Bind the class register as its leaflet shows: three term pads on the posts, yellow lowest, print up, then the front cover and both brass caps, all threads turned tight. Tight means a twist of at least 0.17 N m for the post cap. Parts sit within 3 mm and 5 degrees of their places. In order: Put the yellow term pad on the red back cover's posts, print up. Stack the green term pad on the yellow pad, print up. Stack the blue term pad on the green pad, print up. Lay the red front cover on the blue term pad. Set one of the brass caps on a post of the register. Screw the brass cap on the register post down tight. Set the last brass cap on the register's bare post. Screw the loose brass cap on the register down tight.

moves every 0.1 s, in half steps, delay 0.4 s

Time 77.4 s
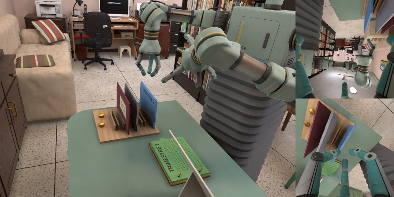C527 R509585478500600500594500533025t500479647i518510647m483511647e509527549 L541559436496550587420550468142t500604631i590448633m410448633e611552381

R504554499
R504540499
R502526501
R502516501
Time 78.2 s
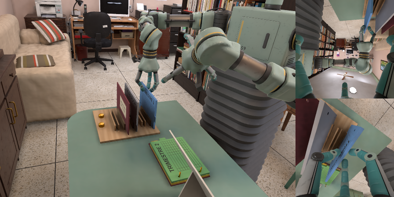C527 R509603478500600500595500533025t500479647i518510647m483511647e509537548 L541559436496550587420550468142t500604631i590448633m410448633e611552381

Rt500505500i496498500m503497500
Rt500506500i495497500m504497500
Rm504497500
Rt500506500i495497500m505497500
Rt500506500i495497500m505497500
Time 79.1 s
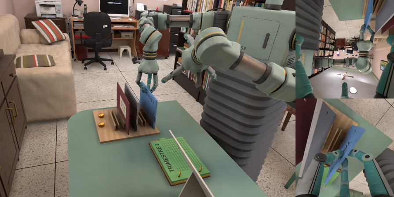C527 R509604478500600500595500533013t500486647i513507647m487508647e509538548 L541559436496550587420550468142t500604631i590448633m410448633e611552381

Rm505496499
Rt500512495i488493494m511492492
Rt500521489i477487485m521486483
Rt500527484i471483477m528482474
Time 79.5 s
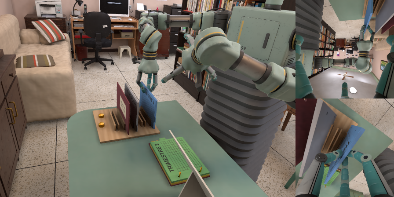C527 R509604478500600500595500533010t500485648i512507647m492506648e509538548 L541559436496550587420550468142t500604631i590448633m410448633e611552381

Ri476484480m526482476
Ri476484480
Ri475484479
hold
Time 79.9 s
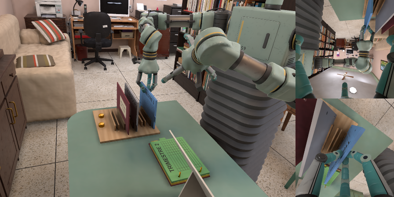C527 R508604478500600500595500533003t500487647i506505645m496505646e509538548 L541559436496550587420550468142t500604631i590448633m410448633e611552381

hold
R504490499
R502482499
R504466499
R504448501
R504422501
R504396501
R504376499
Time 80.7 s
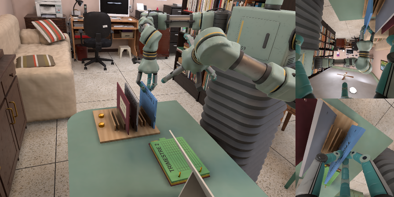C527 R508603478500600500595500533002t500487647i506505645m496505646e509537548 L541559436496550587420550468142t500604631i590448633m410448633e611552381

R504362499
R506362500498498501500m525482477
R508370500496494499500m526483476
R513396500491486498500
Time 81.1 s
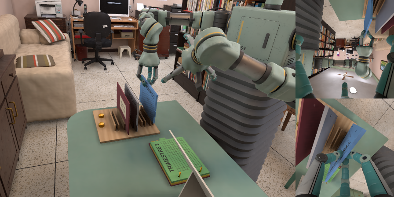C527 R509592478500600500595500533002t500487647i506505645m496505646e509529549 L541559436496550587420550468142t500604631i590448633m410448633e611552381

R515422500486478496500
R519452501482470495500
R521472500479462494500
R523486499477458492500
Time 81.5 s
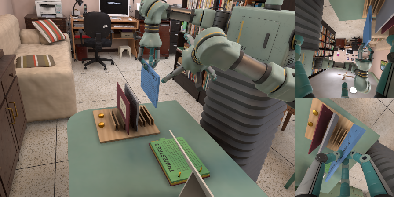C527 R509572478500600498594500534002t500487647i506505645m496505646e510519549 L541559436496550587420550468142t500604631i590448633m410448633e611552381

R523492499475458493500
R525496499473458494500
R525496501473458494500
R525496499473456494500
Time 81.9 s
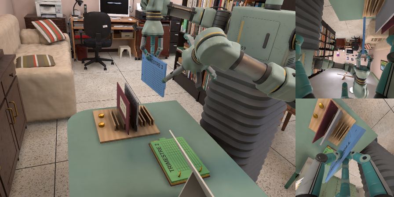C527 R511565477504599490587502549002t500487647i506505645m496505646e511518554 L541559436496550587420550468142t500604631i590448633m410448633e611552381

R523496499473456494500
R523496499472456492500
R523496499474456491500 L504498501
R525496499474458491500 L505500509
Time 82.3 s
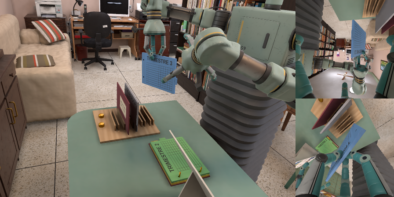C527 R515565477511597478574507566002t500487647i506505645m496505646e511522560 L541559436496550587420550468142t500604631i590448633m410448633e611552381

R524496497475458493500 L504504520
R524496497473458494500 L504512541
R522496497473456494500 L504520561
R523496499472456492500e503516511 L504526576
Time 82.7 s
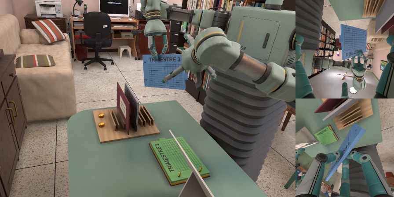C527 R518564477521593469557514581002t500487647i506505645m496505646e512526564 L541559436496550587420550468142t500604631i590448633m410448633e611552381

R522496497472456492500 L504526580
R524496497472458492500 L504520568e484538530
R524496497473458494500 L502516549e486528523
R524496497473458494500 L502508529
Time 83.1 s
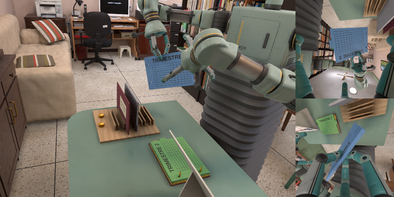C527 R522564476532587462538524589002t500487647i506505645m496505646e513529566 L541562443496550587420550468142t500604631i590448633m410448633e610556383

R524496497475458493500
R522496496477460492500
R520496496479464494500 L505498503
R516496497484472495500
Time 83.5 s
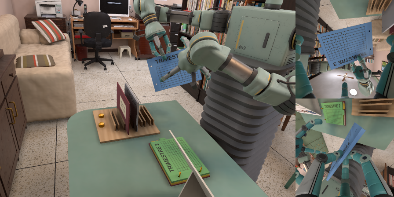C527 R525564476544580459519536591002t500487647i506505645m496505646e513531567 L541565453496550587420550468142t500604631i590448633m410448633e608561387

R512496498488482495500
R508496500493490496500
R506498500
hold
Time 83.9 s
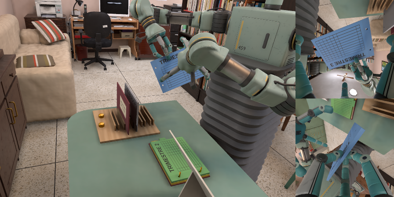C527 R528564475555573461501547588002t500487647i506505645m496505646e513534565 L541566454496550587420550468142t500604631i590448633m410448633e608561387

hold
hold
L502502506501500504500
L500506513500500506500
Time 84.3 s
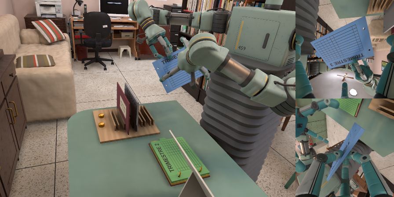C527 R529564475559571461497550586002t500487647i506505645m496505646e513535565 L541566454496550587420550468142t500604631i590448633m410448633e608561387

L496516528502500512500
L492526544503500516500
L492534555503500518500
L491534561503500518500
L494532556
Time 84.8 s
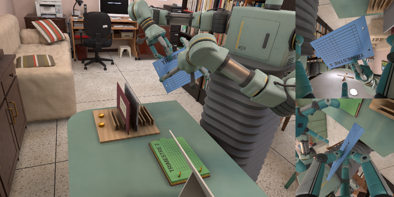C527 R529564475559571461497550586002t500487647i506505645m496505646e513535565 L541566455495550587419548468142t500604631i590448633m410448633e608563388

L496526547500500508500
L498518536
L501510523
L502504514
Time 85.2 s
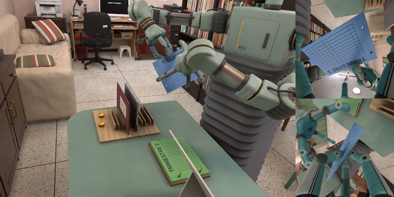C527 R529564475559571461497550586002t500487647i506505645m496505646e513535565 L539571463491548587415542469142t500604631i590448633m410448633e607569392

hold
hold
hold
hold
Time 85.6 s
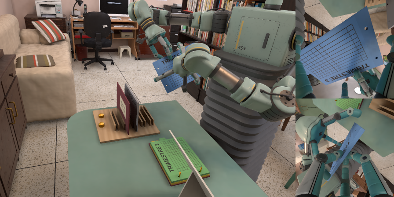C527 R529564475559571461497550586002t500487647i506505645m496505646e512535565 L538575469490547587414540469142t500604631i590448633m410448633e606572395

Lt500491507i493504505m507504505
Lt500488510i489506508m510506508
Lt500488509i490506508m510506508
Lt500490507
Lt500496503i496503504m506503504
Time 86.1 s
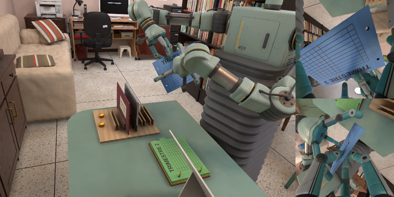C527 R529564475559571461497550586002t500487647i506505645m496505646e512535565 L538575469490547587414540469142t500603632i589448633m411449633e606572395

Lt500501499i497502501m503501501
Lt500498500i492505504m508504504
Lt500492503i486507506m513507506
Lt500490504i485507507m515508507
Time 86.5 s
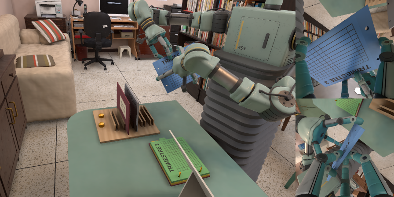C527 R529564475559571461497550586002t500487647i506505645m496505646e513535565 L538575469490547587414540469142t500591642i581454641m420454641e606572395

hold
Lm514507506
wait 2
R504496499501500502500t500513493i487491491m514490490
Rt500499500i499500500m501500500
Rt500498500i501501500m499501500
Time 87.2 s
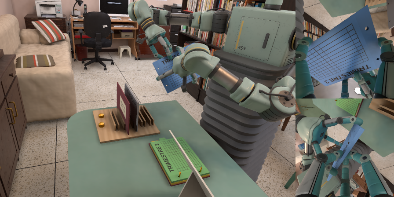C527 R529564475559571461497550586002t500487647i506505645m496505646e512535565 L538575469490547587414540469142t500589642i579455641m422456642e606572395

Rt500497500i502501500m498501500
Rt500497499i503501499m497501499
Rt500493499i507503500m490504499
Rt500496500i508503501m487504500
Ri508503501m486504500
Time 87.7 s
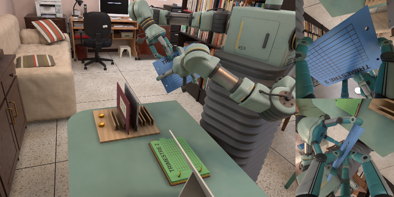C527 R529564475559571461496550586007t500484647i508507645m494507647e512534565 L538575469490547588414540469142t500589642i579455641m422456642e606572395

Ri505501501m494501501
R504498501m499500501
Ri501500501
hold
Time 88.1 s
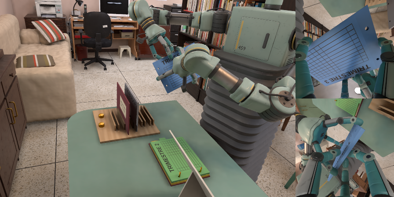C527 R529564475559571461496550586023t500479647i515510646m483511646e512534565 L538575469490547587414540469142t500589642i579455641m422456642e606572395

Rm501499500
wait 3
R499492502 Lt501491504i486505506
R492484507
R483474512 L503498497
R474466516502504501500 L505500494499498498500
R465468515507510502500 L505506488496492495500
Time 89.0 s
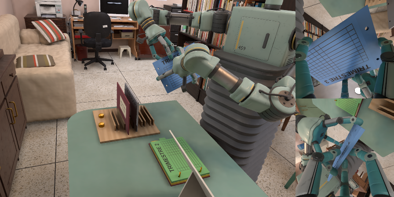C527 R529564475559571461496550586025t500479647i518510647m482510647e512534565 L538575469490548587414540469142t500589642i579455641m422456642e606572395

R460476512511518503500 L506512477491486490500
R457490505516526504500 L508520464485478486500
R458502498521534506500 L509526453480472481500
R458512492523540508500 L508532445477466478500
